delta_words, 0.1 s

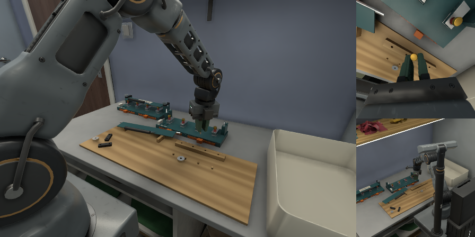R 92 279 544, -3 100 8, 97 1 25, 14. Base. Camera 377, 0 41 91, 100 -1 0

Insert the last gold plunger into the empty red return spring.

R right 4 down 1 away 45 tipaway 13 tipleft 3 close 4 B500500500
